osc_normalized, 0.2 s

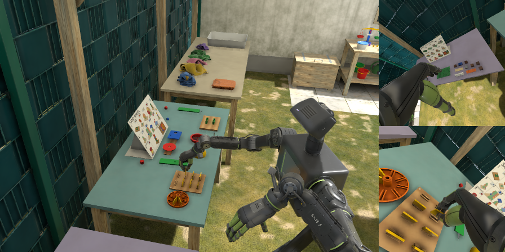R 492 -466 82, 1 0 -100, 97 -23 0, 0, tips 15 39 124, 24 53 125, 7 54 125, -10 40 59, -21 40 54. L 392 339 471, 0 0 -100, -100 0 0, 96, tips 15 12 123, 21 -106 124, 4 -106 125, -13 -107 122, -28 -104 102. Base. Camera 679 1007 1282, -12 -85 -52, -99 12 2

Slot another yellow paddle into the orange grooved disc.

[0.027, 0.180, 0.040, -0.001, -0.001, 0.309, 1.00, 0.000, 0.000, 0.000, 0.000, 0.000, 0.000, 0.000, 0.000, 0.000, 0.000, 0.006, -0.009, -0.002, 0.006, -0.012, 0.000, 0.000, 0.000, 0.000, 0.000, 0.000, -1.00, 0.000, 0.000, 0.000, 0.000, 0.000, 0.000, 0.000, 0.000, 0.000, 0.000, 0.000, 0.000, 0.000, 0.000, 0.000, 0.000, 0.000, 0.000]
